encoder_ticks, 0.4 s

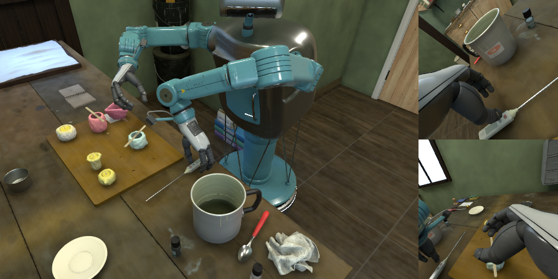R joints 104 48 -74 110 78 -40 81, 606 -45 164, -7 82 -57, 100 9 0, 37, tips 15 21 124, 24 72 125, 6 73 125. L joints 138 17 -126 92 106 -100 159, 562 199 47, 0 0 -100, 13 -99 0, 37, tips 15 -21 124, 24 -73 125, 6 -73 125. Torso joints 105. Camera 962 714 656, -51 -59 -62, -76 65 1
3230,2597,1207,3303,2933,1587,2969,37,15,21,124,24,72,125,6,73,125,3622,2239,617,3091,3251,912,3855,37,15,-21,124,24,-73,125,6,-73,125,105

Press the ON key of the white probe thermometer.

3230,2597,1207,3303,2933,1588,2969,37,15,20,125,24,72,125,6,73,125,3595,2236,610,3092,3234,931,3867,37,15,-21,124,24,-74,125,6,-73,125,105
